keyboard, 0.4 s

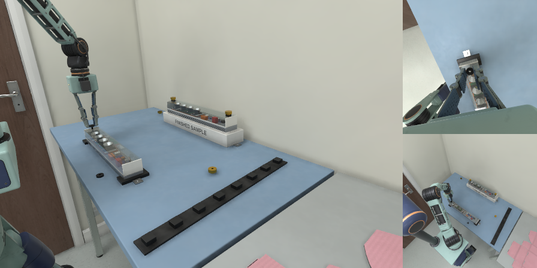R -457 269 936, 0 100 0, 80 0 60, 20. Base. Camera 355, -2 34 94, 100 4 0

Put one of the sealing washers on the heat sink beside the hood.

> f4 x10
